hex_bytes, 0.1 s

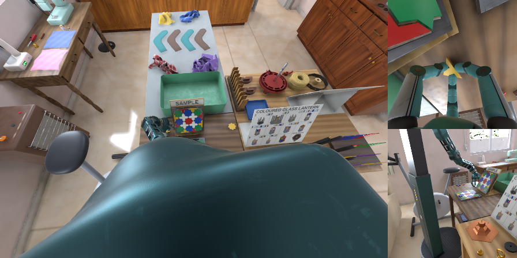R -206 890 375, 0 100 0, -73 0 -68, 16, tips 0 -19 151, 13 7 150, -14 8 151. Base. Camera 909, 0 91 41, 100 0 0

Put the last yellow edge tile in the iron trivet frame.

81480C7A57F67F5847FDD800800800800800800800800800800800800
